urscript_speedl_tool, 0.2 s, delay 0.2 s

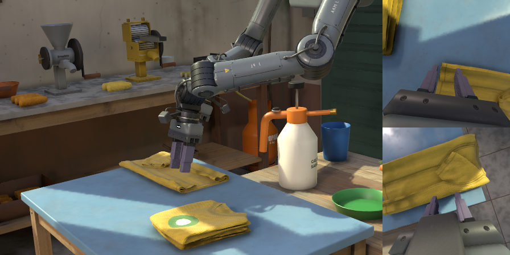R -40 473 1753, -41 89 -20, -44 0 90, 41. L -58 480 1491, -21 96 -16, -57 1 82, 40. Base. Camera 1337, -1 24 97, 100 6 0

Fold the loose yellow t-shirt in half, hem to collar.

speedl(in_tool([0.010, -0.153, 0.009, 0.10, 0.02, -0.14]), a=5) # right
rq_move(145) # right
speedl(in_tool([-0.006, 0.016, 0.020, -0.02, -0.01, 0.02]), a=5) # left
rq_move(148) # left
set_base([0.000, 0.000, 0.00])
